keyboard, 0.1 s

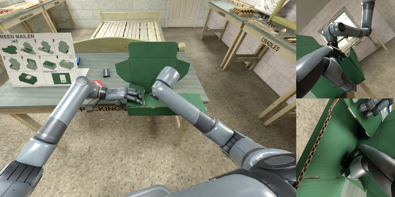R 102 502 470, 56 78 27, -78 40 48, 0, tips 17 34 124, 24 50 124, 6 48 121, -13 47 118. L -79 477 387, 60 80 2, -80 60 -2, 83, tips 17 3 124, 28 -97 125, 6 -97 125, -17 -97 121. Base. Head -15 48. Camera 1304, 0 74 67, 100 0 0

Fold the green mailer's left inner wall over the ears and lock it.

L> d1 r1 x5 index 0 -2 0 ring 0 1 0
